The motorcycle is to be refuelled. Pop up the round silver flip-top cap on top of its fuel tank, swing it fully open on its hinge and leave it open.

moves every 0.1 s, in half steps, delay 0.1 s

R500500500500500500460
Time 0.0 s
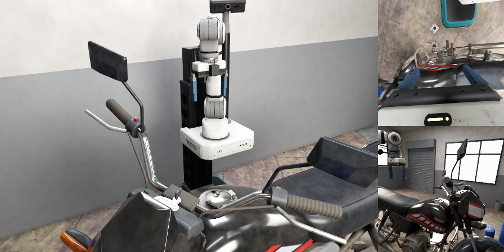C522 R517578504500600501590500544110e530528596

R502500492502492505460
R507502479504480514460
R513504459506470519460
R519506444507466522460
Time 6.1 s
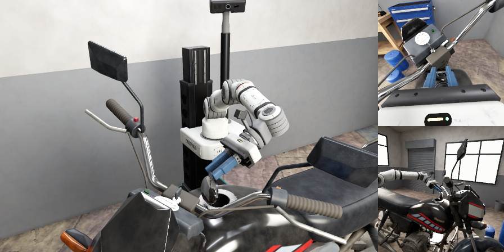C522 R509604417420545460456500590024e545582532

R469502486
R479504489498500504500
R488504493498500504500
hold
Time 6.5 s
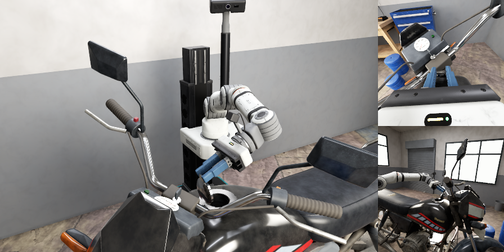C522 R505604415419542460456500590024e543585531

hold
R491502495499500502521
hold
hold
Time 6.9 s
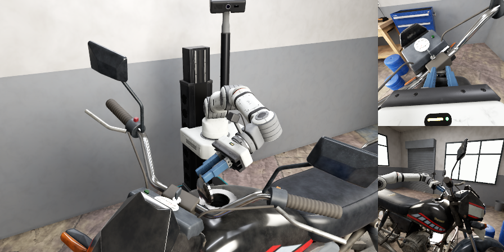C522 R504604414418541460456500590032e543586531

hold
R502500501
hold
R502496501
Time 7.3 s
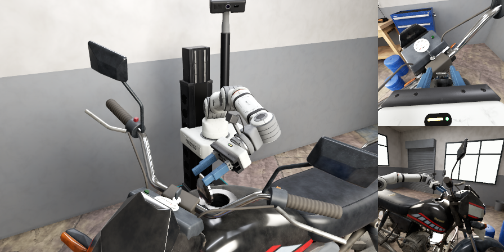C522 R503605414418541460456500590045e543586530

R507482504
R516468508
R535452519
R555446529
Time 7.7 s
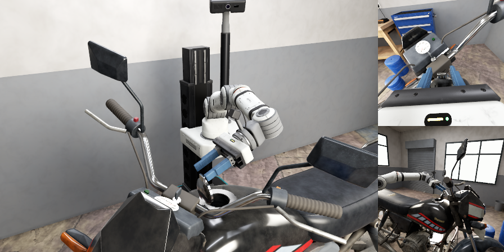C522 R507599416418541460456500590045e544583532

R575450538
R580464541
R568480534
R546490525
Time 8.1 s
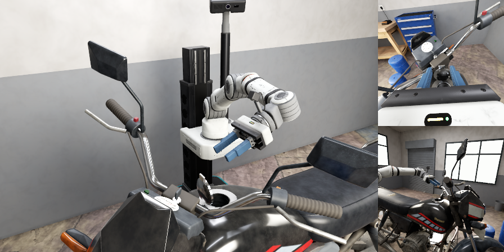C522 R522591423418541459455500589045e551573538

R521498511
R507500504
hold
hold
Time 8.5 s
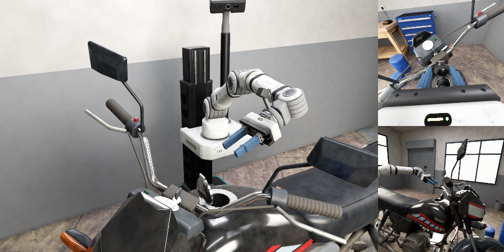C522 R525591425418541460456500590045e553572539

hold
hold
hold
hold
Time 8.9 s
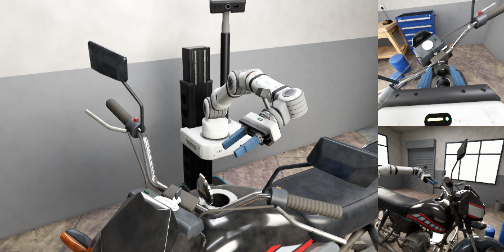C522 R525591425418541460456500590045e553572539

hold
hold
hold
hold
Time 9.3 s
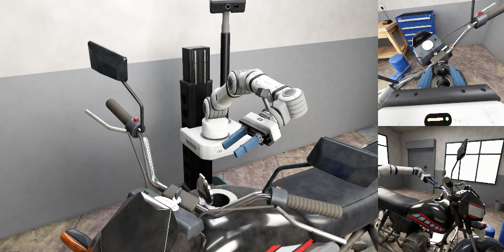C522 R525591425418541460456500590045e553572539

done
